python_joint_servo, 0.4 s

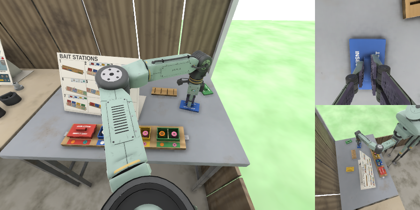R joints -16 102 92 93 -102 -87 41, 692 -277 30, 0 0 -100, 89 -46 0, 11. Torso joints 610. Base. Camera 235 -14 521, 69 -12 -72, -17 -98 0
arm.servo_j([-0.285, 1.783, 1.601, 1.628, -1.778, -1.526, 0.711])
arm.gripper.move(0.011)
torso.move(0.610)
base.move(0.000, 0.000, 0.000)

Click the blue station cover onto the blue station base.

arm.servo_j([-0.291, 1.810, 1.560, 1.620, -1.806, -1.566, 0.717])
arm.gripper.move(0.000)
